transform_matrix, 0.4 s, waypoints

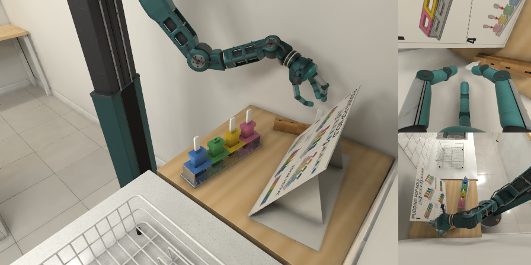R 709 7 1077, 57 -6 -82, -65 58 -50, 34, tips 0 -25 152, 22 12 152, -22 13 152. Base. Camera 599 -906 1549, -28 76 -59, 95 32 -5
matrix: -0.503 -0.650 0.570 0.709 -0.815 0.577 -0.061 0.007 -0.289 -0.495 -0.819 1.077; gripper: 0.034; thumb: 0.000 -0.025 0.152; index: 0.022 0.012 0.152; middle: -0.022 0.013 0.152
base: 0.000 0.000 0.000

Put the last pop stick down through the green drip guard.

matrix: -0.503 -0.649 0.570 0.727 -0.814 0.577 -0.062 0.007 -0.289 -0.496 -0.819 1.053; index: 0.021 0.012 0.152
